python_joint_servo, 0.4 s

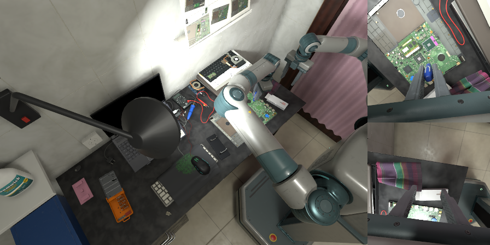R joints 72 62 -63 122 88 -103 -32, 497 -349 148, 0 0 -100, -100 1 0, 61. L joints 101 -2 -104 87 102 -76 147, 549 -136 132, 0 1 -100, 87 -49 0, 19. Torso joints 626. Base. Camera 252 577 1131, 39 -27 -88, -65 -76 -5
right.servo_j([1.250, 1.089, -1.107, 2.125, 1.536, -1.795, -0.564])
right.gripper.move(0.061)
left.servo_j([1.768, -0.041, -1.821, 1.511, 1.787, -1.333, 2.561])
left.gripper.move(0.019)
torso.move(0.626)
base.move(0.000, 0.000, 0.000)

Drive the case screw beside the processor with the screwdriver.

left.servo_j([1.744, -0.048, -1.835, 1.506, 1.764, -1.318, 2.566])
left.gripper.move(0.000)
